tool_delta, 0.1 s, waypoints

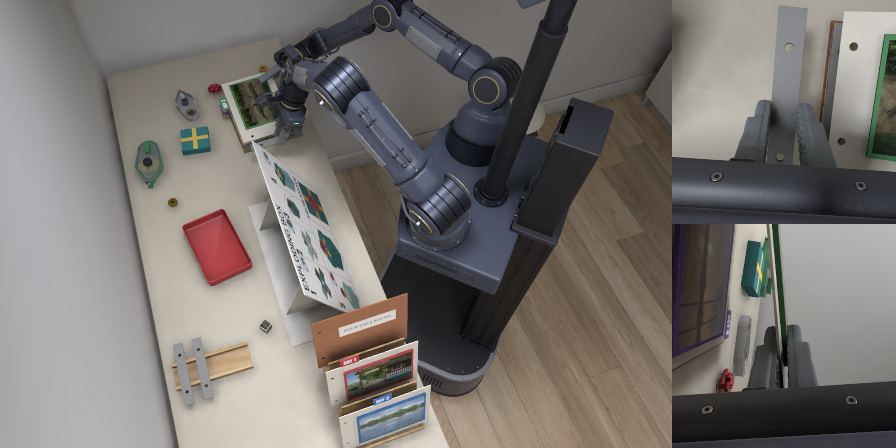R -209 1308 1300, -75 7 -66, 9 -97 -21, 5. L -149 1310 1090, -29 95 -12, -37 0 93, 21. Base. Camera 1394, 0 85 52, 100 0 0

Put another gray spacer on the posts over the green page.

R503488501500500500495 L500500499500500500479 B499500500
